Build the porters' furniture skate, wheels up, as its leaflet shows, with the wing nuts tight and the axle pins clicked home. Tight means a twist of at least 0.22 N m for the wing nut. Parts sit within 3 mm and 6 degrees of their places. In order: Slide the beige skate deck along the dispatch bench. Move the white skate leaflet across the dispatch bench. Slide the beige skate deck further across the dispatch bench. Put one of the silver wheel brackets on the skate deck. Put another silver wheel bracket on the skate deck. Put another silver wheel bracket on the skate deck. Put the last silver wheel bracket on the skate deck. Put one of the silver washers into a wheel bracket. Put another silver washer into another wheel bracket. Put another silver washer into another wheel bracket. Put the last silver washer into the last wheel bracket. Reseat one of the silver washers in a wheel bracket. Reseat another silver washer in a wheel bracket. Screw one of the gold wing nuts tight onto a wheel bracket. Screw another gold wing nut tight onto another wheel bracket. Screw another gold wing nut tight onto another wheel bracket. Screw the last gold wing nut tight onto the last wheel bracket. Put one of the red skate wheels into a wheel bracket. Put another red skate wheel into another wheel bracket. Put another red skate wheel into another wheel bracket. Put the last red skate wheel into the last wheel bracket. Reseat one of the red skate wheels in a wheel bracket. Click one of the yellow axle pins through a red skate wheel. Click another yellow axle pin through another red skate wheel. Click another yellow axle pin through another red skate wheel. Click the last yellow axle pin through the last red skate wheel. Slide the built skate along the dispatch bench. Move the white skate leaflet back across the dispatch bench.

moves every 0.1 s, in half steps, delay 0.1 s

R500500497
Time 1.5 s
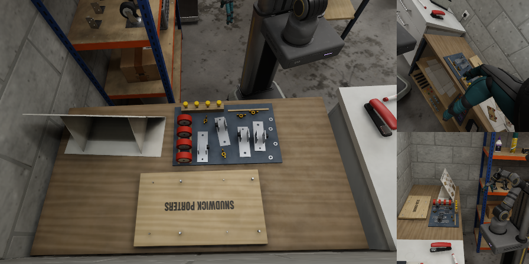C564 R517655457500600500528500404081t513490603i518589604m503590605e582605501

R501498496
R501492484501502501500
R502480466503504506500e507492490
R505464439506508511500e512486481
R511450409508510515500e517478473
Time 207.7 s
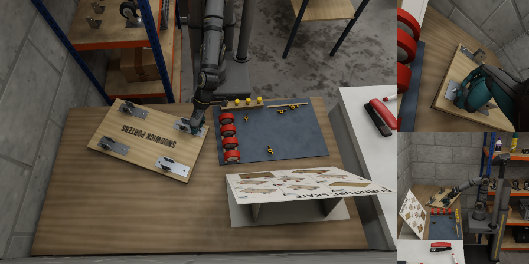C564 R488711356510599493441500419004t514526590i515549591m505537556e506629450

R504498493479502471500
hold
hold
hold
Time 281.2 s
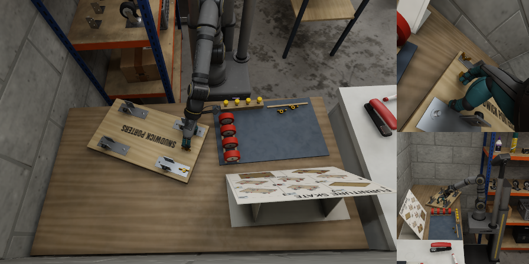C564 R480711344499600500455499411049t513508604i519570606m506570606e502629438

R508506515i501501499
R507500513
R504480509
R503462504
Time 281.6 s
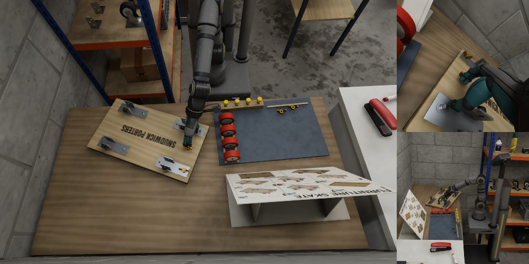C564 R482712347499600500455500411050t513508604i520570605m506570605e503629441

R500460500
R500474500
hold
hold
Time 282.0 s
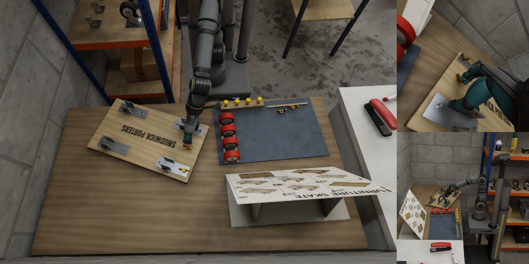C564 R482707347500600500455500411050t513508604i520571605m506571605e503629443

hold
hold
R487500477500496500500t500501500i500499500m500499500
R478502457500492500500t500509500i499495500m500496500
R467504438500488500500t500503500i500497500m500498500
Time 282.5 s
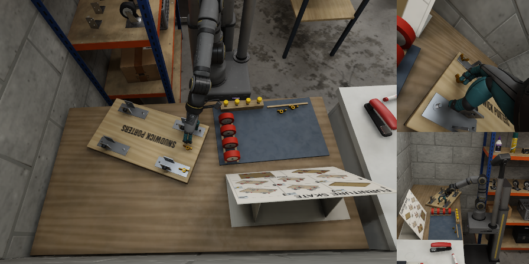C564 R481706346500600500455500410049t513509604i520570605m506570605e502629441

R465504432500486500500t500506500i500497500m500497500
R472502449t500499500
R483502468498494499500
hold
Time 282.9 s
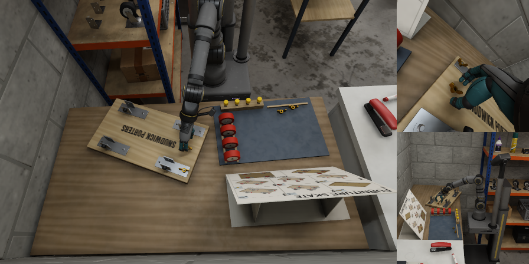C564 R477707338500600500461500408040t513514604i520567605m506567605e502630434

hold
hold
hold
R500512500t500502500i500498500m500498500
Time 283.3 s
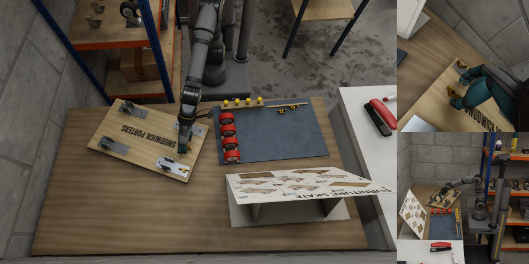C564 R476707336500600500462500408042t513512604i520566605m506566605e502630432

R500524500t500505500i500495500m500495500
R500534500503502499500
R500536500t500504500i500496500m500496500
R500526500t500504500i500496500m500496500
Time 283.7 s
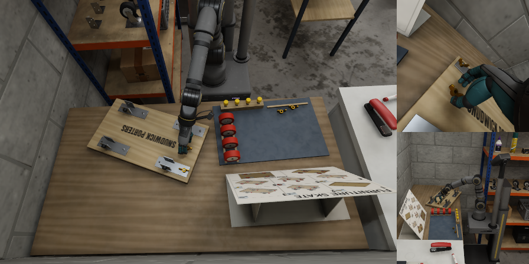C564 R476711337500600500461500408032t513517604i520561605m506562605e502631430

R500514500500500500500i500496500m500496500
Rt500504500i500496500m500496500
Rt500504500i500496500m500496500
Rt500504500i500496500m500496500
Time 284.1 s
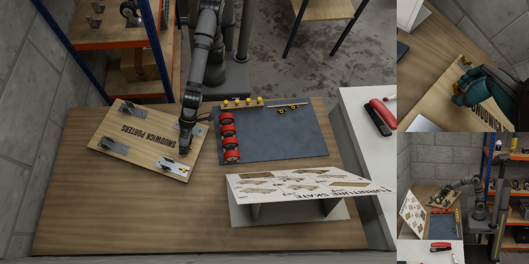C564 R476713337500600500461500408023t513521604i520557605m505557605e502631430

Rt499504500i500496500m500496500
Rt499504500i500496500m500496500
Rt500504500i500496500m500496500
Rt500504500i500496500m500496500
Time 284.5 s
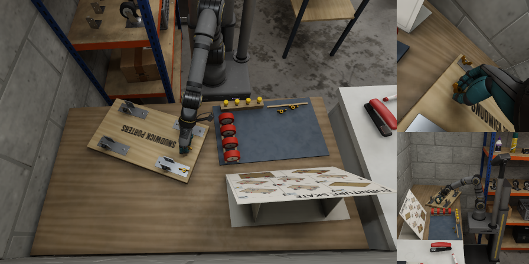C564 R476713337500600500461500408015t512525604i520552605m505552605e502631430

Rt500504500i500496500m500495500
Rt500499500i500499500m500497500
Rt500504498i499499499m500499499
R500496500500502500500t501509497i499497499m500498498
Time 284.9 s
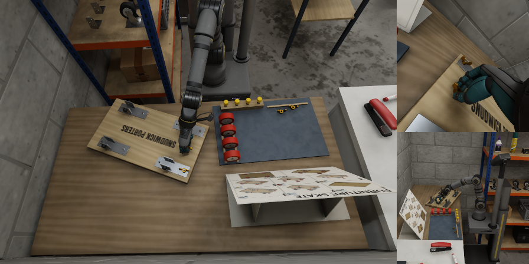C564 R476713337500600500461500408012t513526605i520550605m506549606e502631430

R503472506500508500500
R511444517500520500500t501507498
R527426539500544500500
R543422561500570500500
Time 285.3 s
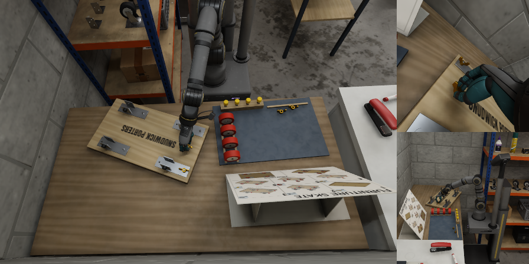C564 R477708338500600500456500410010t513528604i520551606m506550605e502630432

R553442580500592500500i499495498m499497499
R556464588499604502500t500507498
R548504577498590504500t500508498m500496499
R536538557498568504500t501509497i499495498
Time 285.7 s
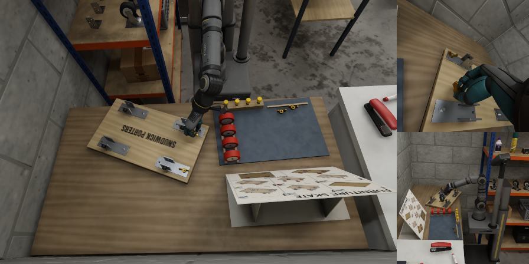C564 R485700349502600501422502437009t513528604i520550605m505549605e503629442

R521546533501542503500
Rt501508498
Rt500506499i500496499m499498499
hold
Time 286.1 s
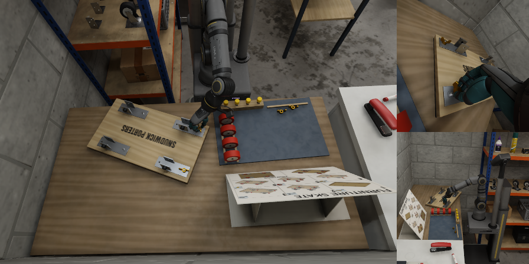C564 R489706355500600500410500457009t513528604i520550605m506549605e504629441

hold
R500502500
hold
hold
R500504500497500501500
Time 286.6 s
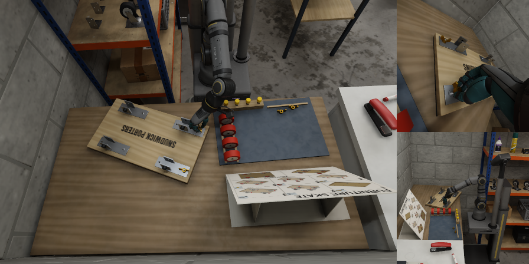C564 R489706355500600500409500458009t512528604i520550605m505549605e504629441

R502510501495500502500
R502512501
R500512500
R500510500
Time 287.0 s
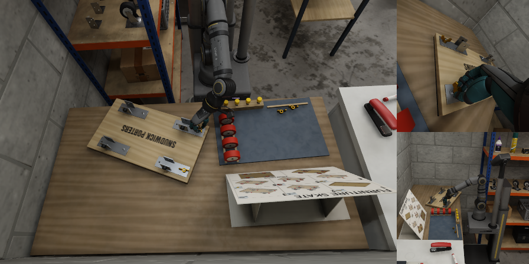C564 R489708355500600498409499458009t512528604i520550605m505549605e504629441

R498510499
hold
hold
hold
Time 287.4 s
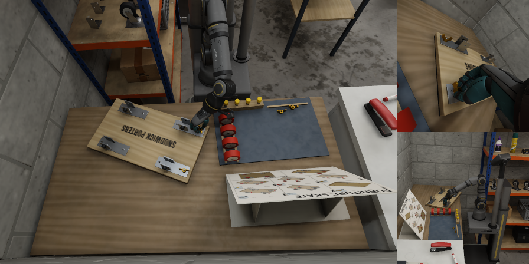C564 R489709355500600498409499458009t512528604i521550605m505549605e504629440

hold
R500506500
R501510498
hold
Rt501506498
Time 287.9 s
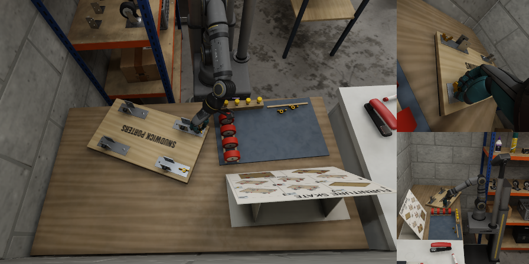C564 R489710355499600498409499458009t512528604i521550605m505550605e504629440

Rt502506498i498495498m500497498
Rt502507498i498494498m500496498
Rt502508498
hold
Rt502506498i499495499m500497499
Rt501502500i500498500m500499500
R498500499t500499500i500501500m500501500
R497496496t500498500m500501500
R495490493503498499500t500498500i500502500m500502500
R495486484504486500500t500498500i500502500m500502500
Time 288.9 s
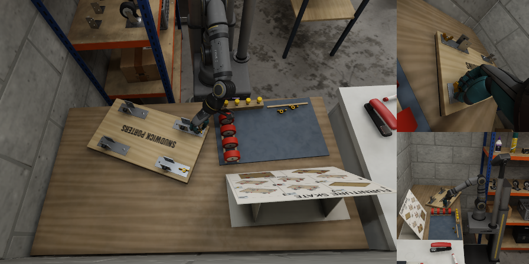C564 R489710355500600498409499458013t512526604i520552605m505551605e504629440

R496486473504472500500t500494500i500506500m500506500
R496490464503456499500t501489500i500510500m500510500
R495494457501442498500t501489500m500509500
R491498457500434500500t501494500
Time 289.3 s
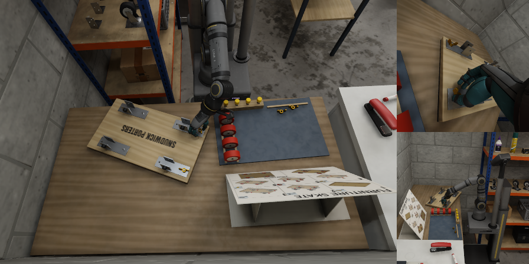C564 R489708351500600500416500445028t512518605i520560606m505559605e504629439

R485498460500430500500t500499500
R481500467500428500500
R478500477498430499500t500501500
R473500491498440499500m501501500
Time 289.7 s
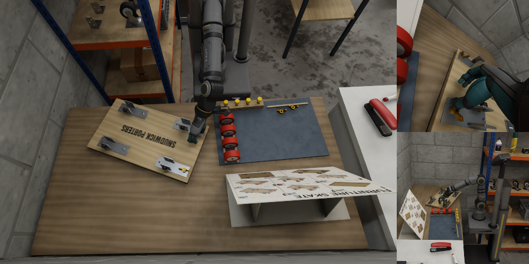C564 R487708346500600501441501419038t513513605i520563606m505562605e503629440

R470498502497454501500t500504500
R470498514497468501500
R476498524497478501500t497504499
R486500531500482500500t496502499
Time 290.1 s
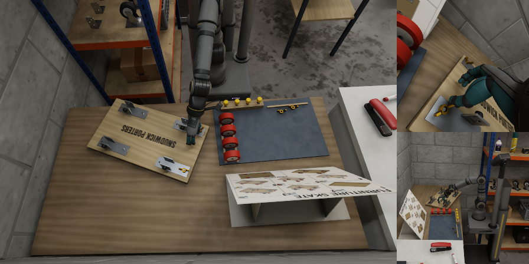C564 R483708346500600500464500407033t516517605i520563606m506563605e502629442

R498502535501484498500t495500499
R508502536501484498500
R517502532501486498500t496496501
R527502526500486500500t497494501
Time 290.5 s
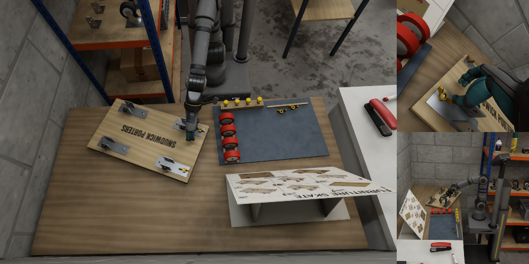C564 R483708351500600499471500404030t512521603i520563606m506563605e501629448

R534502518500486500500t498493501
R539500507500484500500t500494501
R540500496500484500500t502494501
R537500485500486500500t503495501
